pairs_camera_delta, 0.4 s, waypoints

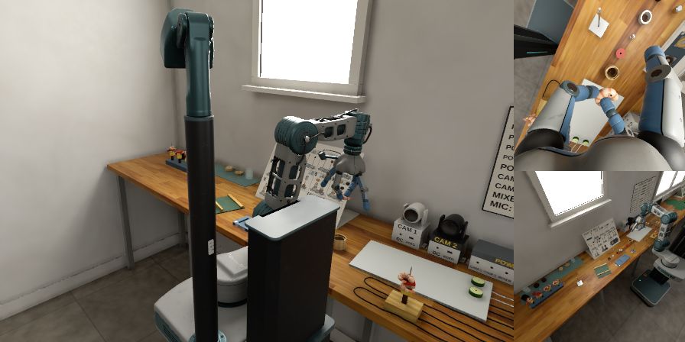R 312 86 1167, -8 93 36, 83 -14 54, 9, tips 0 -14 156, 102 0 154, 0 15 157, -102 0 153. Base. Camera 1558, 2 -94 -33

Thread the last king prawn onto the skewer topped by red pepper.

position x=+0 y=+0 z=+0 grip=-9 thumb thumb_x=+0 thumb_y=+3 thumb_z=-2 index index_x=+1 index_y=+0 index_z=+0 middle middle_x=+0 middle_y=-6 middle_z=-3 ring ring_x=+0 ring_y=+0 ring_z=+0 | base forward=+79 left=+0 turn_left=+0.2
